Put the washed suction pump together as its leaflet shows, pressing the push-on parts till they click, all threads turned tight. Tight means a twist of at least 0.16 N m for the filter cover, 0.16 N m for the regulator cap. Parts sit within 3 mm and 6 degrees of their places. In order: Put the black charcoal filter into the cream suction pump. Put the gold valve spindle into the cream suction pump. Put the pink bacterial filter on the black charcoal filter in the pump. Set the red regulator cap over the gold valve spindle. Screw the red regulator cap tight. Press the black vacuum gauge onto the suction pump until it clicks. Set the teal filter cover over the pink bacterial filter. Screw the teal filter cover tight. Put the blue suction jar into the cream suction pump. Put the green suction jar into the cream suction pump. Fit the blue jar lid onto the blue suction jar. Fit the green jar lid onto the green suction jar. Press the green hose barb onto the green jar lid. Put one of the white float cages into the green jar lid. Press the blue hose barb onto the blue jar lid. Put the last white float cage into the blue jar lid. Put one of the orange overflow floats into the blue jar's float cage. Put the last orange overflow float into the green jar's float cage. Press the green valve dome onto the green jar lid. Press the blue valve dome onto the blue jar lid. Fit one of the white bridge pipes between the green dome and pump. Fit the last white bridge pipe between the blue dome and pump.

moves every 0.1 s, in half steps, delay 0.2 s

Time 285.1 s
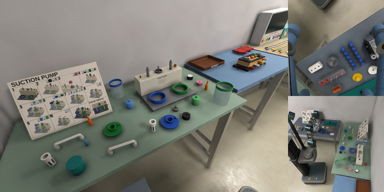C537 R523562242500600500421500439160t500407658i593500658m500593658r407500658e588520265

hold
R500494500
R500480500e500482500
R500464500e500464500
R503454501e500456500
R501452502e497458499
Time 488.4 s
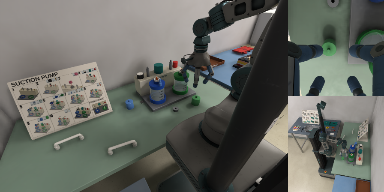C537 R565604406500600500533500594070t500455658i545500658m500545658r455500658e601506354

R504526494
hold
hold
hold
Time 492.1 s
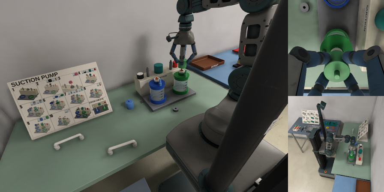C537 R550579432500600500533500594038t500474657i528500657m500532657r471500657e589507372

R499528498
R499530498
R500532500
R500532500
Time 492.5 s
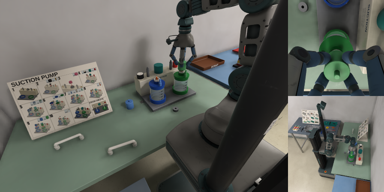C537 R550584432500600500533500594038t500474657i528500657m500532657r471500657e589508373

R500534500t500521490
R500534500
R500532500
R500536500
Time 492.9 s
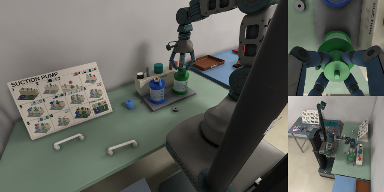C537 R550591432500600500533500594038t500474657i528500657m500531657r471500657e588508374

R501536502
R501532502
R501522502
R501508502
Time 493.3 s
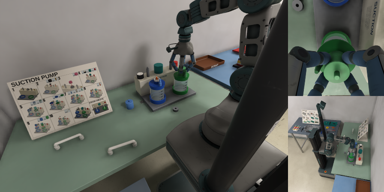C537 R550592432499600501533499594038t500474657i528500656m500531657r471500656e588508374

R501498502
R500488500
R500488500
hold
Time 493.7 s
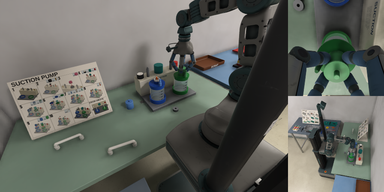C537 R550591432500600500533500594038t500474657i528500656m500531657r471500657e588508373

hold
hold
hold
hold
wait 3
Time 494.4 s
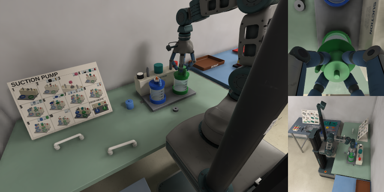C537 R550590432500600500533500594038t500474657i528500656m500531657r471500657e588508373

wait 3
Ri471500485m500468484r531500485
R500506500500498500500t500510496i485500494m500484494r515500494
R500512500t500499500i501500500m500501500r499500500
Rt500498500i502500500m500502500r498500500
R499500498t500496500i504500500m500504500r496500500
R500484500t500487500i512500500m500511500r489500500
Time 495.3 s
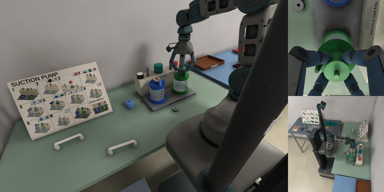C537 R550591432500600500532500595042t500472657i530500657m500533658r468500657e588508374

R498464501t500482500i516500500m500514500r485500500
R493444498t500487500i511500500m500508500r490500500
R481436493t500495500
R446442482
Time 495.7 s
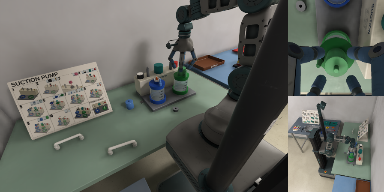C537 R549584432500600500532500595071t500455657i544500657m500545658r456500657e588507372

R410454470
R390476464
R383494462
R382512460
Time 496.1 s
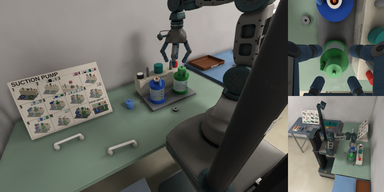C537 R532574426500600500532500595071t500455657i545500657m500545658r455500657e582507374

R382526460
R387538461e431518527
R389546462
R394556465
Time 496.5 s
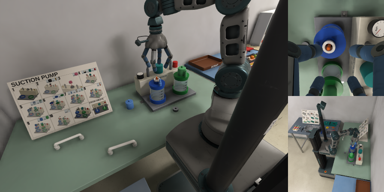C537 R507579418501600500532500595071t500455657i545500657m500545658r455500657e568509380

R395564467501500502500
R400572469
R407576471
R419584476
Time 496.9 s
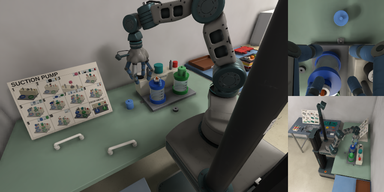C537 R484593410501600500532500595071t500455657i545500657m500545658r455500657e549514384

R435588481
R461574489
R482554497
R496530501
